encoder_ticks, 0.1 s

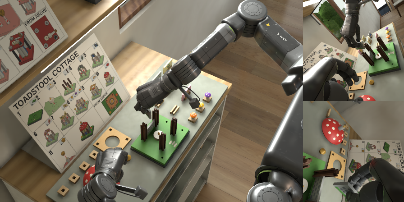R joints 102 27 -100 107 62 -54 20, 502 2 1021, 38 -19 -91, 43 90 0, 2, tips 15 38 124, 24 55 126, 7 55 125, -10 42 58, -21 41 52. L joints 84 78 -80 109 127 -49 -48, 428 253 1042, 13 -28 -95, -40 86 -31, 30, tips 14 -24 124, 24 -69 125, 6 -69 125, -10 -40 66, -21 -39 59. Torso joints 310. Base. Camera 41 686 2014, 35 -55 -76, -84 -54 0
3209,2354,914,3263,2749,1433,2273,2,15,38,124,24,55,126,7,55,125,-10,42,58,-21,41,52,3007,2940,1133,3291,3492,1486,1502,30,14,-24,124,24,-69,125,6,-69,125,-10,-40,66,-21,-39,59,310,0,0,2048

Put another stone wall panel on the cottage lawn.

3230,2356,916,3302,2802,1473,2205,0,16,45,122,23,50,124,6,52,124,-10,42,57,-21,40,53,3007,2940,1133,3291,3493,1486,1502,30,15,-24,124,24,-69,125,6,-69,125,-10,-40,66,-21,-39,59,310,0,0,2048
